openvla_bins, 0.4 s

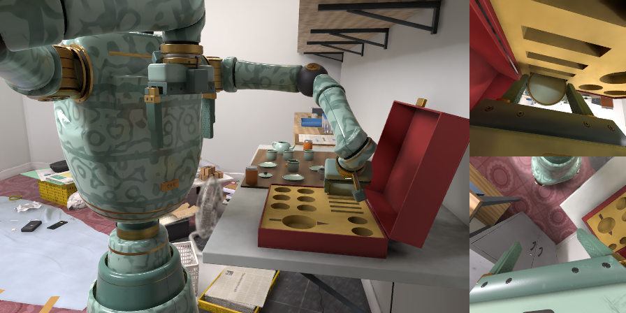R -89 -36 599, -1 97 23, 63 -17 76, 110. L 298 89 941, 13 52 84, -98 -5 19, 74. Base. Camera 362, 1 -97 -23

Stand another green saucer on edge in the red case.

128 128 128 128 128 128 255 128 133 129 128 128 128 147 128 128 128
